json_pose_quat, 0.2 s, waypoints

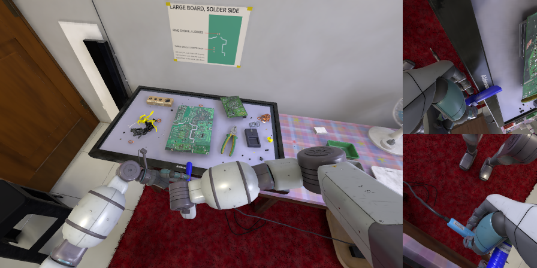R 470 40 522, 69 -8 -72, -71 10 -69, 13, tips 21 42 153, 29 75 154, 6 75 155. L 523 72 611, -3 -100 0, -1 1 100, 30, tips 22 -34 153, 30 -85 155, 6 -82 155. Base. Head 0 52. Camera 227 0 1323, 62 0 -78, 0 -100 0
{"right": {"position": [0.470, 0.040, 0.522], "rotation": [0.251, -0.611, 0.697, -0.278], "gripper": 0.013, "thumb": [0.021, 0.042, 0.153], "index": [0.029, 0.075, 0.154], "middle": [0.006, 0.075, 0.155]}, "left": {"position": [0.523, 0.072, 0.611], "rotation": [0.709, 0.705, -0.012, -0.007], "gripper": 0.030, "thumb": [0.022, -0.034, 0.153], "index": [0.030, -0.085, 0.155], "middle": [0.006, -0.082, 0.155]}, "base": [0.000, 0.000, 0.000], "head": [-0.001, 0.902]}

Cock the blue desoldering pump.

{"right": {"position": [0.479, 0.038, 0.519], "rotation": [0.228, -0.613, 0.710, -0.261], "gripper": 0.000, "thumb": [0.025, 0.071, 0.142], "index": [0.029, 0.056, 0.147], "middle": [0.006, 0.065, 0.150]}, "left": {"position": [0.524, 0.072, 0.610], "rotation": [0.709, 0.705, -0.012, -0.008], "gripper": 0.022, "thumb": [0.022, -0.038, 0.153], "index": [0.030, -0.081, 0.155], "middle": [0.006, -0.077, 0.155]}}
